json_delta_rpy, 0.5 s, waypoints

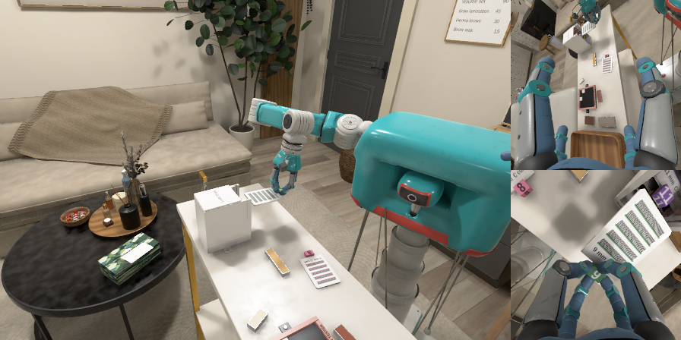R 361 -318 119, 20 -6 -98, -32 -95 0, 17, tips 0 -14 122, 11 0 122, 0 16 123, -12 0 122. L 388 195 349, 16 -77 -61, -98 -17 -5, 126, tips 0 73 123, 73 0 123, 0 -73 123, -73 0 123. Base. Camera 964 146 599, -64 -60 -48, -69 72 1

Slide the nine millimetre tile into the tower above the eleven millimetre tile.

{"right": {"position": {"x": 38.2, "y": -15.3, "z": -1.7}, "rotation": {"roll": 0.9, "pitch": 3.6, "yaw": 0.4}, "grip": 0.02, "thumb": {"thumb_x": 0.0, "thumb_y": 26.4, "thumb_z": -18.6}, "index": {"index_x": -34.6, "index_y": 0.0, "index_z": -30.8}, "middle": {"middle_x": 0.0, "middle_y": -36.8, "middle_z": -30.1}, "ring": {"ring_x": 34.5, "ring_y": 0.0, "ring_z": -30.1}}, "left": {"position": {"x": 0.2, "y": 0.0, "z": 0.0}}, "base": {"forward": -0.1, "left": 0.0, "turn_left": 0.0}}
